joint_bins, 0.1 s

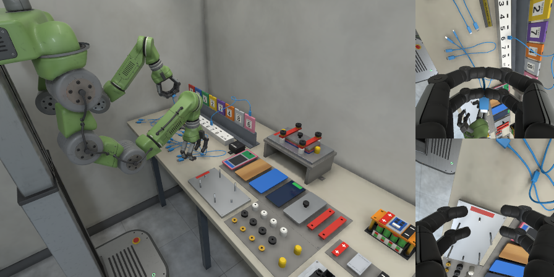R joints -8 -12 47 82 108 161 94, 454 -146 903, -1 -1 -100, 92 39 -1, 45, tips 18 -31 131, 18 30 131, -18 31 131, -18 -30 131. L joints -10 -23 88 70 117 151 -64, 506 119 1088, 34 -6 -94, 92 -18 35, 0, tips 18 6 131, 18 -4 131, -18 -8 131, -18 7 131. Torso joints 745. Base. Camera 28 -934 1557, 45 71 -54, 83 -56 -5

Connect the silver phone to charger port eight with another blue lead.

125 156 103 122 139 115 152 92 128 128 128 128 128 128 128 128 128 128 128 128 133 132 123 120 126 131 134 0 128 128 128 128 128 128 128 128 128 128 128 128 128 128 128 128
